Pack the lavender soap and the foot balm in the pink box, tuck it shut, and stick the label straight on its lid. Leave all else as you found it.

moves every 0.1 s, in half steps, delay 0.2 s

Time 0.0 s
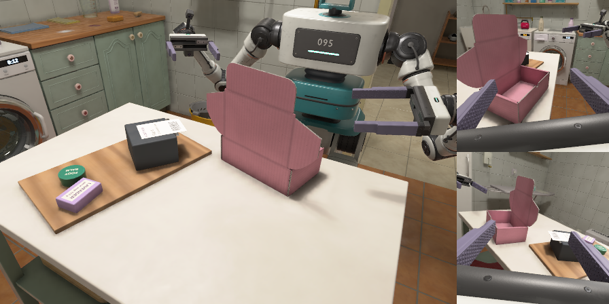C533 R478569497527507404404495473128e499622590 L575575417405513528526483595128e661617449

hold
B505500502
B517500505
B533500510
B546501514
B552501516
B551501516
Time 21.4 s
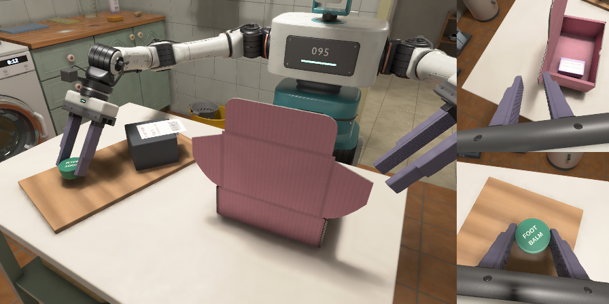C533 R412604399470582451415500553056e448568502 L559570343436577501501500600035e638555398

R563456505
R582468500500496500500
R595476496502494501500
R599478496501494498500
R602480495501496498500
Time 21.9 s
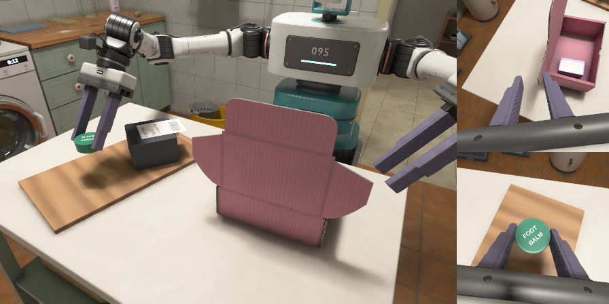C533 R428590400470581450414500551056e448565503 L559570343436577501501500600035e638555398

R599480496501496498500e506486476
R598484493501494498500
R597486490500494500500
R599490485500494500500 L500498500
R600496483
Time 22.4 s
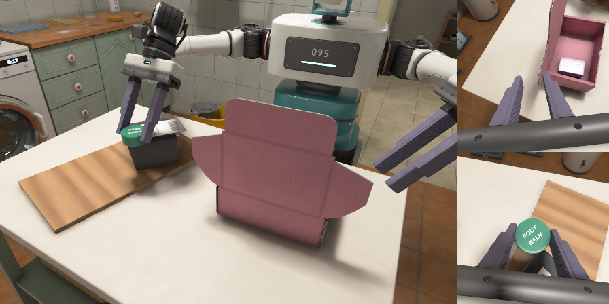C533 R455585398473582449412500547056e450562495 L559570343436577501501500600035e637555398

R597502480501496498500
R596504477501494498500
R598508473500494500500
R597512471500494500500
R595514468
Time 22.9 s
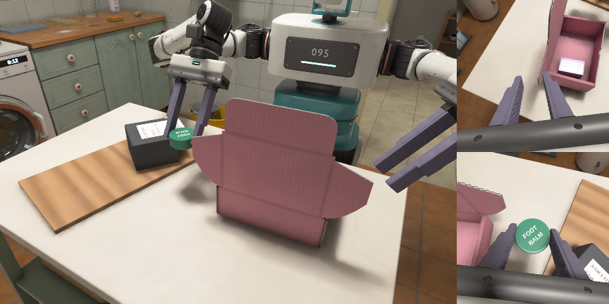C533 R485585392475582448410500543056e458561480 L559570343436577501501500600035e637555398

R595514468500496500500
R595516468500494500500
R593514469498494499500
R575512477
R553508483498498499500
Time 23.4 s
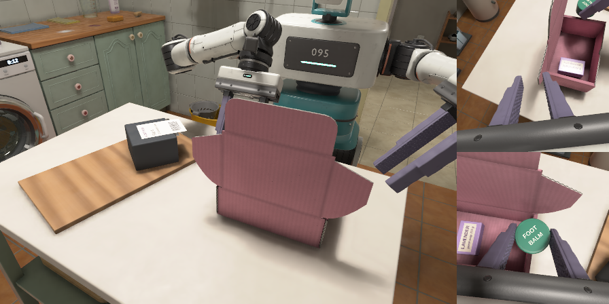C533 R509589383477582448408499539056e473561464 L559570343436577501501500600035e637555398

R527504492
R508502497500498500500
hold
hold
R500514500
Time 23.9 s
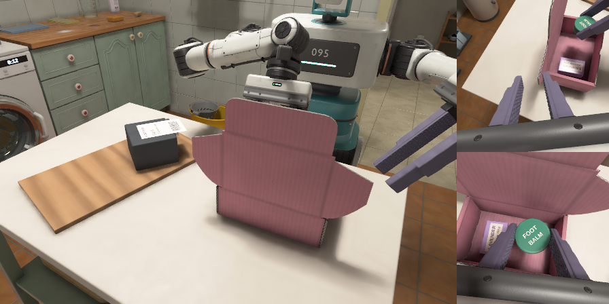C533 R518591380478582447407500538056e478561460 L559570343436577501501500600035e637555398

R498532499
R496550494
R496562490
R496568490
R495564491
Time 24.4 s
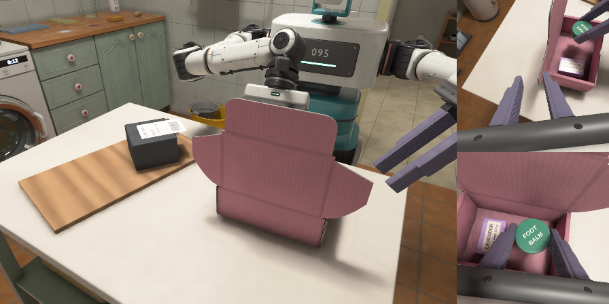C533 R518601379478582447407500537056e477566461 L559570343436577501501500600035e637555398

R496552494
R499538497
R500524500
R500514500500500500512
hold
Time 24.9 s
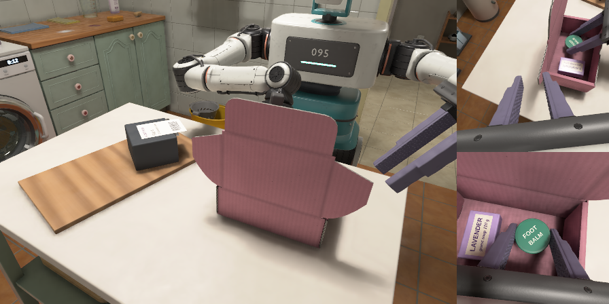C533 R517614378478582447407500537056e476573462 L559570343436577501501500600035e637555398

R500502500
hold
hold
hold
hold
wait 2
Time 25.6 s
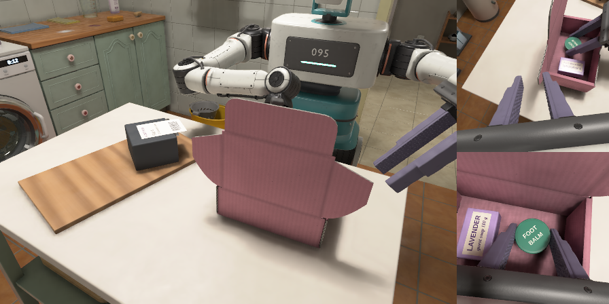C533 R517615377478582447407500537068e476573462 L559570343436577501501500600035e637555398

hold
R501482503
R503460503
R504432506
R502410510
R500404511500498500500
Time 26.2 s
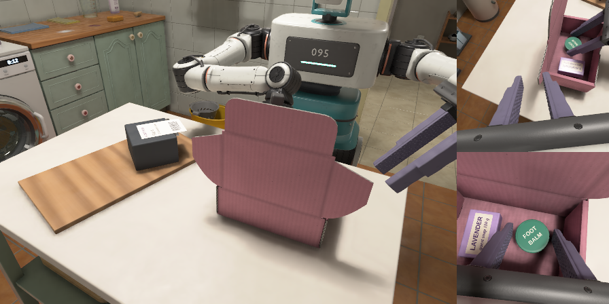C533 R517609378478582447407500538068e476569462 L559570343436577501501500600035e637555398

R494412510500494500466
R479430509498482499500
R467446506498470499500
R460458507498464499500
R459460509496464498500
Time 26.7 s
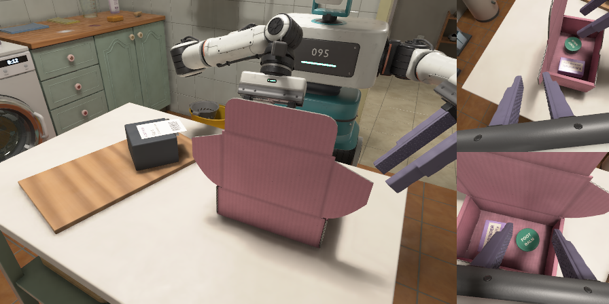C533 R515586381484581444404500528068e471559465 L559570343436577501501500600035e637555398

R458462508496464498500
R456462508496464500500
R455462509497462501500
R457462510498462499500
R458466508496464498500
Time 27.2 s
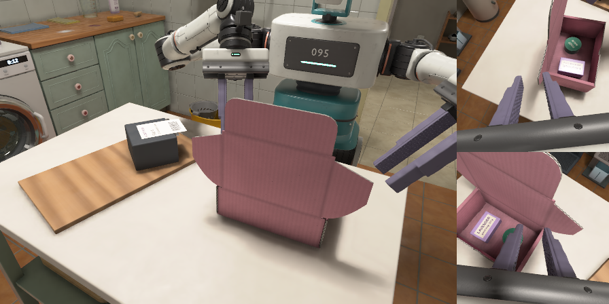C533 R502574384507580440401501489034e460559477 L559570343436577501501500600035e637555398

R456472506496464500500
R456482497497464501500
R457492489497462501500
R456504480497462501500
R459512474496464500500
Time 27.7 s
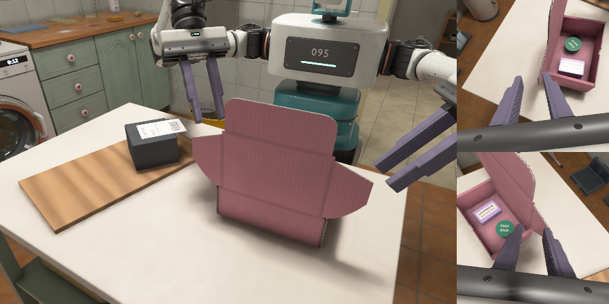C533 R491567385526578443409501459034e458559481 L559570343436577501501500600035e637555398

R466514477496472500500
R475512483497480501500
R486504492499490502500
hold
R500500500500500500500
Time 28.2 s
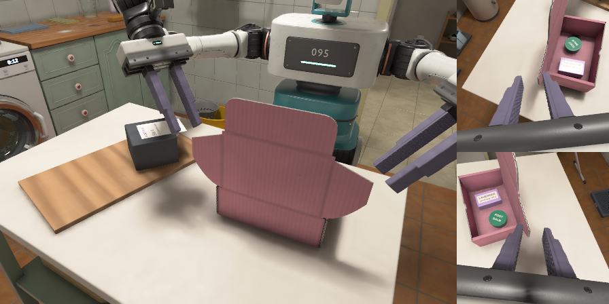C533 R482570379541576451423500436034e461558476 L559570343436577501500500600035e637555398

hold
hold
R505506498501500503500 L495506502
R510514496503500503500 L489514506500500496500
R519524491507500505500 L481524509499500491500
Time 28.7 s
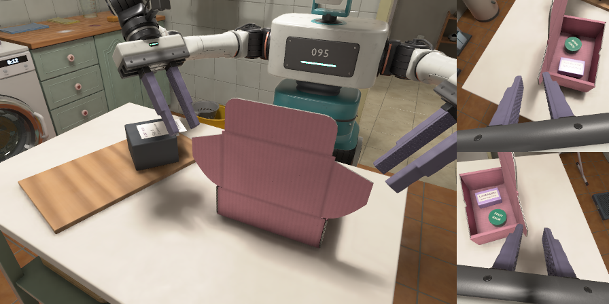C533 R482570379541577451424500436034e462558476 L559570343436577501501500600035e637555398

R527530487508500506500 L473530513499500491500
R530532486508502508500 L470534514500500489500
R529534488508502508500 L472534515500500489500
R523528492507500505500 L478526512499500491500
R518520492505500504500 L484520506
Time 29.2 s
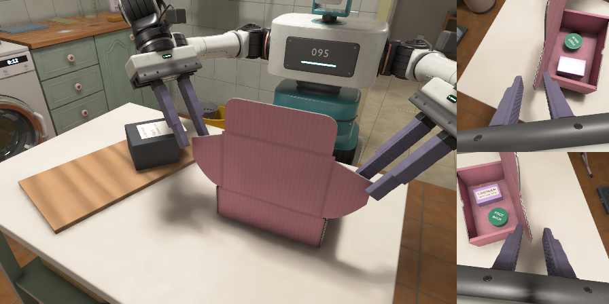C533 R488578376537582456423500436034e465559472 L553577346442582500501500600035e633557398

L490510504501500498500
R503502499
hold
hold
R501500503500506500491 L503500503498494499491
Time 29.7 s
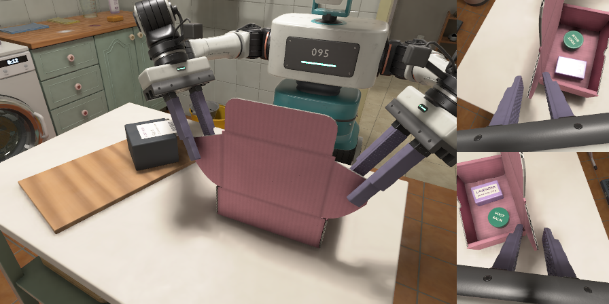C533 R491581375535584458423500436034e466559470 L550581348445584500500500600035e632558398

R501500507499512502500 L504500506497486497500
R505500513500522504500 L506500511497478497500
R508502516500530504500 L506500516496470498500
R511502515498534504500 L506502518496466498500
R511502515498534504500 L505502519496466498492
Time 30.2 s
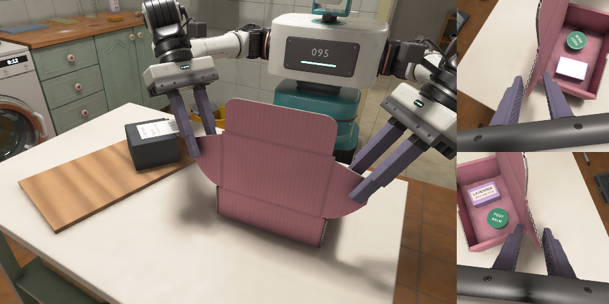C533 R492581377527585454415498447034e463561474 L551581349447585491487502599027e639560398

R514502514500534504500 L502502520498466499500
R514502512501534503490 L500502520501464498493
R515500511502536501490 L497502518501464498495
R511502509504536500495 L498502516503466497500
R515502506505534498500 L496502516505466498500
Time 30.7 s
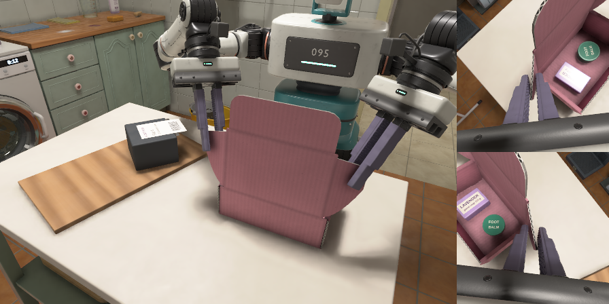C533 R496582381506585448402495481016e462560476 L552581355456585471452505588012e643560398

R515502506505534498500 L494502515505464498500
R517500505506536496500 L492502514505466498500
R516500502506536496500 L490502513507466499500
R517502501506534496500 L490502513507466499500
R515502500506534496500 L488502512507464499500
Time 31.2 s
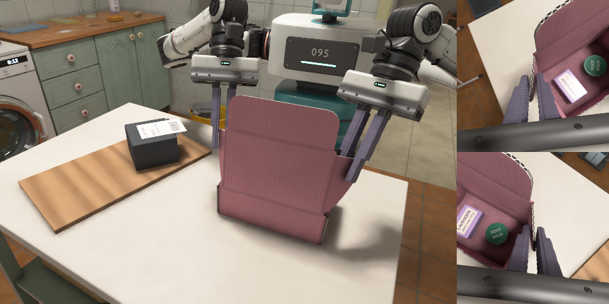C533 R499582383492587452401497511012e467556470 L551582359468587463429503570014e637557398

R516502498506534496500 L487502510507464499500
R514500497504534495500 L488500508507466499500
R512500496504528495500 L491500507506474500500
R510500498503518497500e517482490 L493500506504482502500
R507500499501510498500 L497500503502490501500
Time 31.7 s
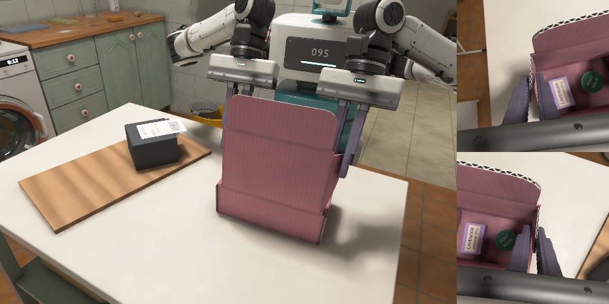C533 R503582382482590460409500541011e475553463 L548582361481590461410500543013e627553398

R502500501 L497500501
R500500500500500500500
R500500500500500500488 L500500500500500500487
hold
hold
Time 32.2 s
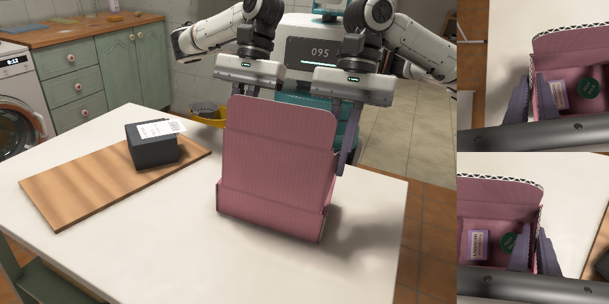C533 R504582382480591463412501547011e476551463 L547582362484591461407499538013e626553398

hold
hold
hold
R500500500500500500500
hold
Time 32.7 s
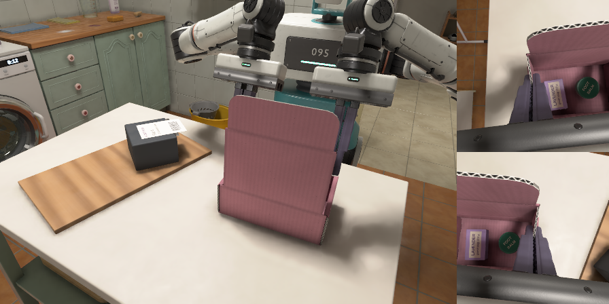C533 R504582382480591463412500547002e476551463 L547582362484591461407500538002e626553398

hold
R499502502495500502500 L499502502495500502500
R502506505487500505500 L502506505487500505500
R504510510476500510500 L504510510478500510500
R507514514470500514500 L507514514470500514500
R506516516468500515500 L507516514468498515500
R505518515468500515500 L505518513468498515500
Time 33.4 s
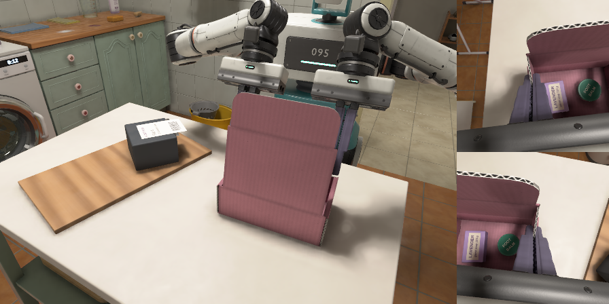C533 R505584384474581448412501547002e470555467 L548584364477581447408499538002e633557398

R505520513468500515500 L504520510468500515500
R504520510465502516500 L504520510465500516500
R504522510465502516500 L505522509466500514500
R504522510468500515500e491516507 L503522508468500515500
R503518508474500511500e497498503 L504518506474500511500
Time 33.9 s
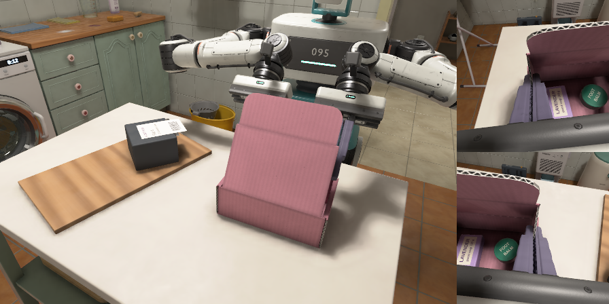C533 R506590388462556426412503547002e465562471 L549589367466555424408497539002e643566398

R503512503482500508500e497488501 L503512503482500508520
R502506501e497490501 L500506500492500503500
R502502501498500499500e500494500 L498502499497500501500
Re500500500
L502498501
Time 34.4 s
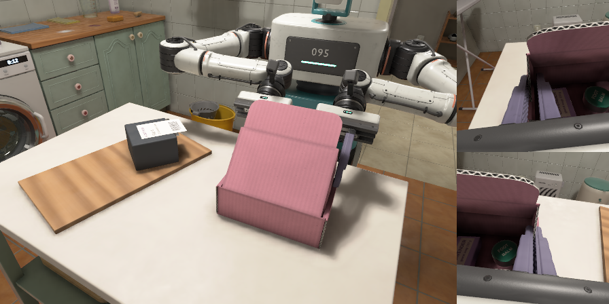C533 R507592389459541419411504546002e465561472 L550592368462541417408496540022e646572399

L505492509505500498500
L509482519510500496500
L514464534516500494500
L518454544520500489500
L515452543518508484500
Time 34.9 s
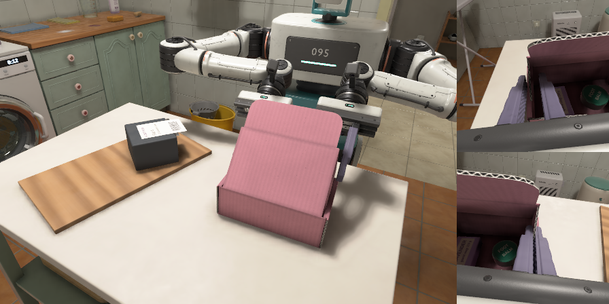C533 R507592389459542419411504546002e465561472 L552588373464548420408496539022e645568399

L510456534511516479540e504450500
L512458522508522475540
L515458515508524475540
L516458513506524474540
L517458511506524474540
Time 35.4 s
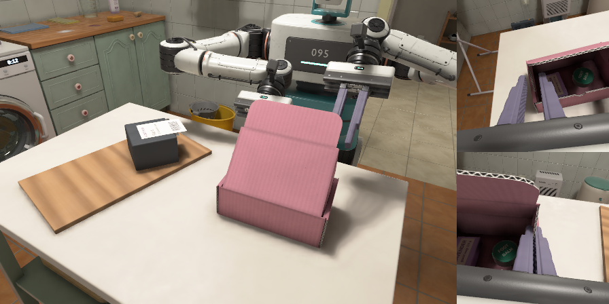C533 R507592389459542419411504546002e465561472 L556575381464563431416509553028e646555399

L513456510506524474540
L510456506506524474527e501452509
L504456506506524474500e497444512
L497458507506524474500e487450510
L485466505506524474500e473454508
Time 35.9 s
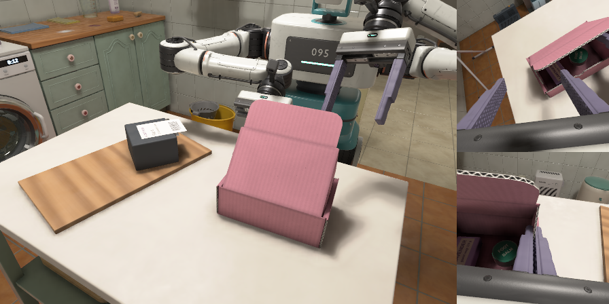C533 R507592389459542419411504546002e465561472 L559563384466575443435525572095e647543401

L472474499506524474500e464454509
L464480494506524476500e449458509
L457484489506524476500e443460511
L454486485506524474500e437460515
L454486485504524476500e435466516
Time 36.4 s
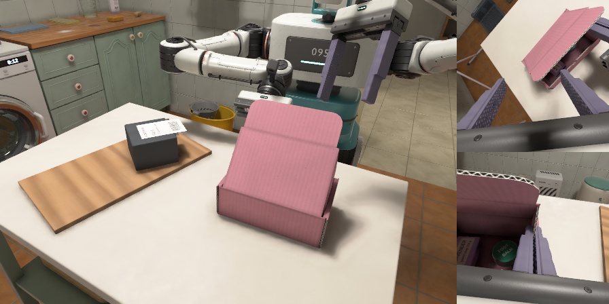C533 R507592389459542419411504546002e465561472 L552556383474586456460533586095e636531404

L462490488503520482500e444476516
L473494491503514488500e460480514
L487496495500506494500
hold
hold
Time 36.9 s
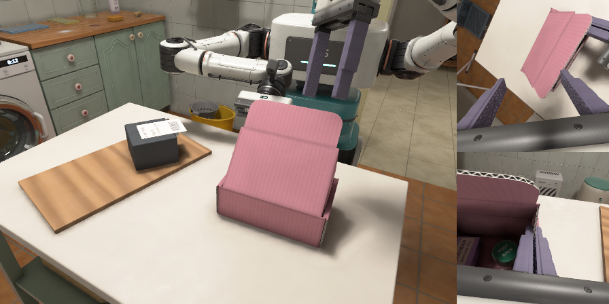C533 R507592389459542419411504546002e465561472 L543553381482591462480534592095e622524408

hold
hold
L499506497503500499500
L498514495505502498500
L499524493508502497500
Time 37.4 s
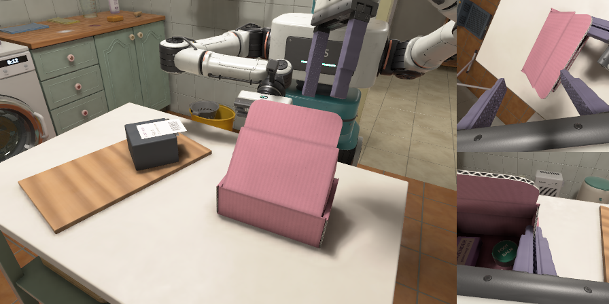C533 R507592389459542419411504546002e465561472 L543554380482591462480534592095e622525408

L499530493506500496500
L501526503497500501500
L505522513486500507500
L510518517481500509500
L510522517479500509500
